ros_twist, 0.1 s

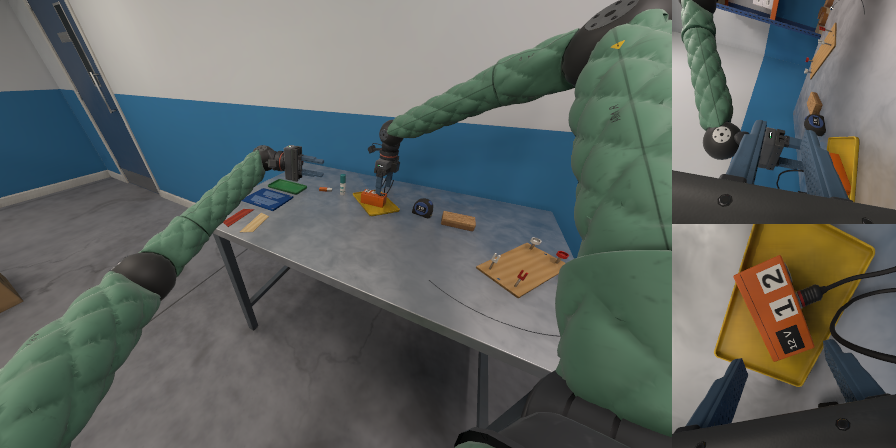R 854 -514 88, 3 2 -100, 53 -85 0, 74. L 852 -250 205, -60 -80 -7, 2 7 -100, 34. Camera 147 -37 476, 77 -30 -56, -36 -93 0

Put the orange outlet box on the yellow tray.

right_twist: {linear: {x: 0.024, y: 0.094, z: 0.174}, angular: {x: 0.00, y: 0.00, z: 0.00}}
right_gripper: {position: 0.074}
left_twist: {linear: {x: 0.005, y: 0.004, z: 0.005}, angular: {x: 0.00, y: 0.00, z: 0.00}}
left_gripper: {position: 0.034}
